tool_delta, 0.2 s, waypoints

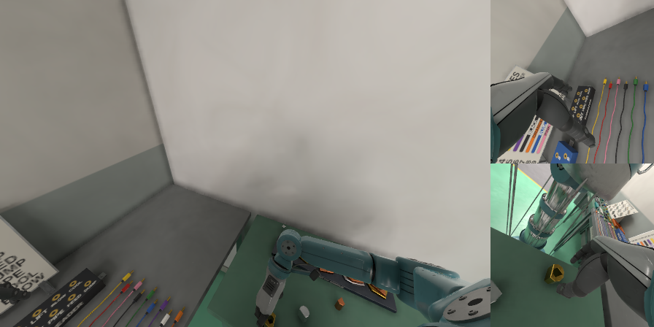R 67 625 202, 0 100 0, -68 0 -74, 35, tips 15 12 124, 15 81 126, 6 43 74. L -471 434 113, 0 100 0, 42 0 -91, 96, tips 15 12 123, 21 -106 124, 4 -106 125. Base. Head -25 30. Camera 691, 0 50 87, 100 0 0

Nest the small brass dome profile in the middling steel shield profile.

R504500508500500500496t500504500i500497500m500500500 L500500500 B500500500 E501501
